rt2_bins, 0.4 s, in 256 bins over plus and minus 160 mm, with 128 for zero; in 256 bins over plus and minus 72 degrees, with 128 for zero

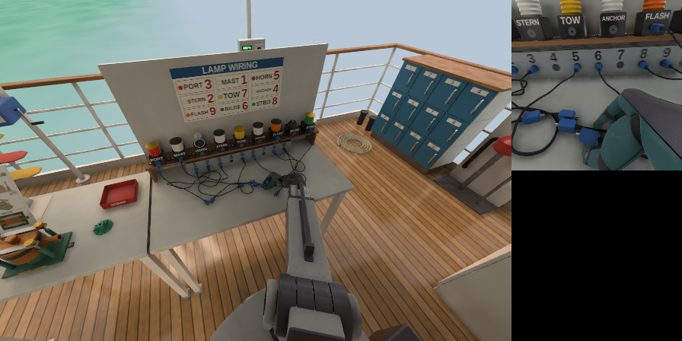R 638 -223 18, 27 58 -77, 91 -42 0, 14, tips 15 25 122, 15 71 123, 6 37 87, -8 31 78, -18 32 70. Base. Camera 27 134 836, 64 -31 -71, -44 -90 0

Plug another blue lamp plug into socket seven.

0 128 128 128 128 128 128 243 129 132 128 129 122 127 128 128 128 128 128 128 128 128 128 128 128 128
